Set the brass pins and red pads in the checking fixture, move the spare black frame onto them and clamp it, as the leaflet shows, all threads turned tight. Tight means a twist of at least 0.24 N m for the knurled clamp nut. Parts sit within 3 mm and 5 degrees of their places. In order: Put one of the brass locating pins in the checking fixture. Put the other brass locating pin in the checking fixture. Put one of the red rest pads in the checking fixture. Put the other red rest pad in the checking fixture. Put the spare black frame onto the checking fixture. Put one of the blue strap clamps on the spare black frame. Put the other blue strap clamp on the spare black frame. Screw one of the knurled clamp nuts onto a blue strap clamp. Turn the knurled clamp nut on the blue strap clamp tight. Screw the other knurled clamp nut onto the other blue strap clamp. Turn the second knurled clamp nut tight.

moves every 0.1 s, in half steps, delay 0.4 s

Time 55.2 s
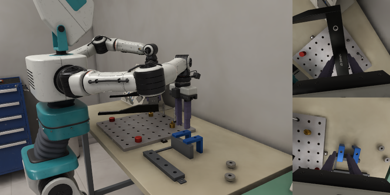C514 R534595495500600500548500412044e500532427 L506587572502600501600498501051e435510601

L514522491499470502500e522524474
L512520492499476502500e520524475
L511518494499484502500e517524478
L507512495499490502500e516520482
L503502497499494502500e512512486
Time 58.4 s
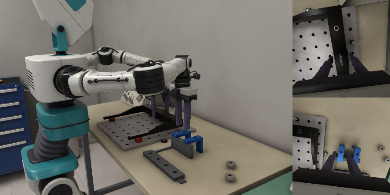C514 R534597495500600500548500412044e500532427 L513607568500600500588500548069e443525590

R500520500 L500472500
L500488500
hold
hold
R500500500500500500460
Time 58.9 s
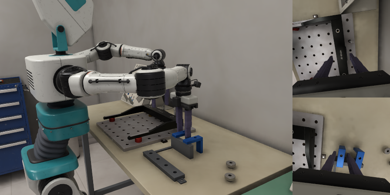C514 R534606496500600500548500412044e501534428 L513593568500600500588500548069e442518589

R500500500500500500460
R500500500500500500460
R500500500500500500460
R500500500500500500490
R500500500500500500490
R500500500500500500490
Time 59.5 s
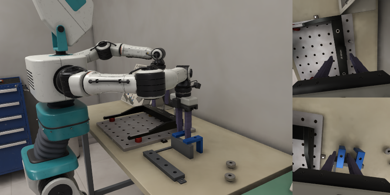C514 R534606496500600500548500412043e501535428 L513592568500600500588500548069e442517589

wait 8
R500480500 L485500514
R500458500 L466498526
R500430503 L445496545e459454568
R500412506 L427494556e446450580
R499406523 L416494562500500500500
R495416546 L414496565
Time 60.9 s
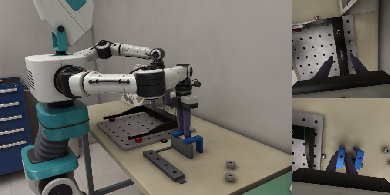C514 R534603495500600500548500412027e501534428 L511592570500600500588500548069e441516591

R492442576 L412496567
R492472597 L412496567
R490490606 L414496565
R489498607 L412496567
R490500606 L412496567
